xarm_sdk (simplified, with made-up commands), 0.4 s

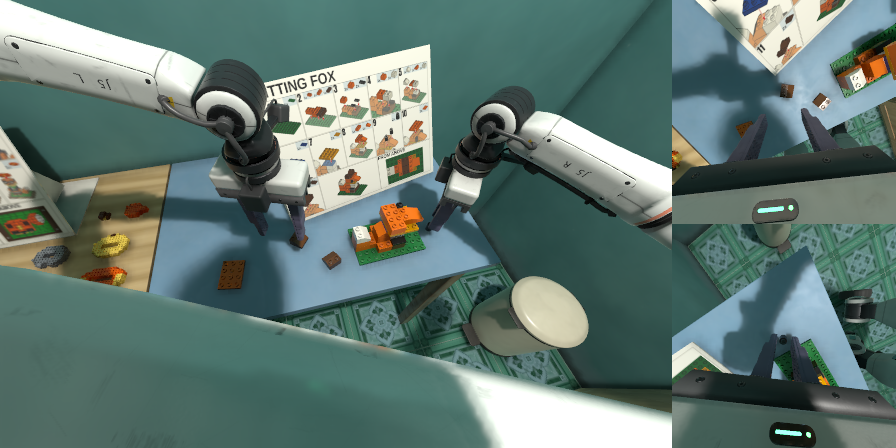R 492 -146 46, 0 0 -100, -97 24 0, 26. L 360 168 105, 1 -1 -100, 6 -100 1, 64. Head 12 57. Camera 138 15 509, 53 11 -84, 21 -98 0
right.set_servo_cartesian([492.1, -145.8, 45.5, -179.9, 0.1, -103.6])
right.set_gripper_position(170)
left.set_servo_cartesian([359.6, 168.4, 104.9, 179.6, -0.7, 3.7])
left.set_gripper_position(422)
head.move(12.0, 57.0)

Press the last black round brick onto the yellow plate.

right.set_servo_cartesian([492.4, -145.9, 45.8, -179.9, 0.1, -103.7])
left.set_servo_cartesian([330.8, 218.8, 89.3, 180.0, 0.1, 8.8])
